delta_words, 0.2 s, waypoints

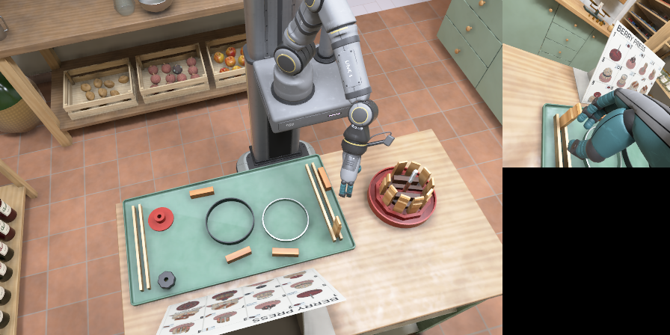R 218 966 513, 10 99 -5, -46 0 -89, 26, tips 12 20 104, 20 59 106, 5 58 105. Base. Camera 1128, -5 85 52, 100 5 0

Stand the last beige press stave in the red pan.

R left 8 down 5 near 19 tipnear 1 cw 12 tipright 1 close 1t500500500i500500500m500500500 B500500500
